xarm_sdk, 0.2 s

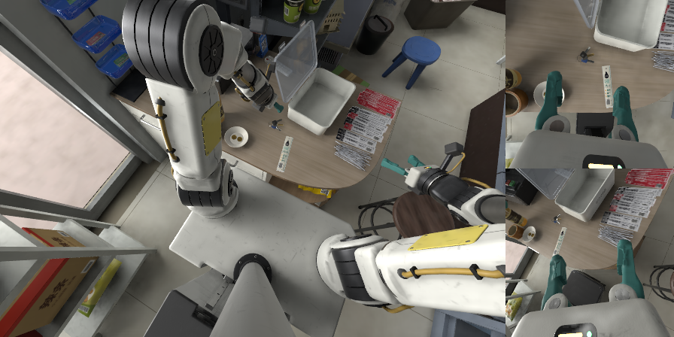R 387 -235 300, 59 52 -61, 60 -80 -10, 72. L 437 194 252, 50 -8 -86, -16 -99 -1, 72. Camera -9 26 834, 32 17 -93, 47 -88 0
right.set_servo_cartesian([387.4, -235.2, 299.5, -170.6, -51.8, 29.5])
right.set_gripper_position(850)
left.set_servo_cartesian([436.7, 194.3, 251.8, -179.6, -30.3, -9.5])
left.set_gripper_position(850)

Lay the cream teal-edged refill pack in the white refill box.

right.set_servo_cartesian([387.5, -235.3, 299.4, -170.6, -51.9, 29.6])
left.set_servo_cartesian([435.1, 173.8, 245.3, -179.8, -27.3, -5.4])
left.set_gripper_position(437)
